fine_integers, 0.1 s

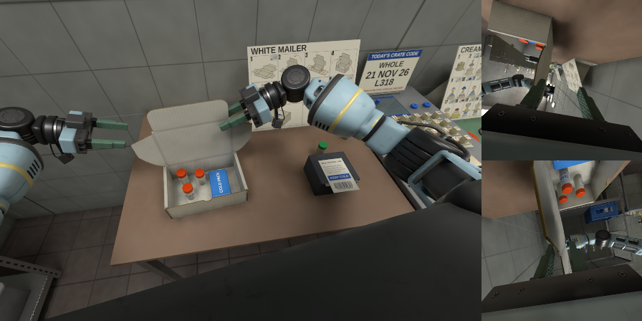R 567 -80 1010, 0 93 -37, -100 0 0, 29. L 624 196 973, 0 -93 -36, 100 0 0, 62. Base. Head -15 52. Camera 154 -19 1368, 60 -16 -79, -26 -97 0
56655,-7973,100966,-14873,14768,10037,2919,62442,19616,97346,14738,14793,-10091,6217,0,0,0,-2617,9064

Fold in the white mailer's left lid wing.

56587,-5095,100392,-14851,14792,10015,2560,62426,19631,97363,14734,14791,-10087,6217,1,-11,2,-2614,9057
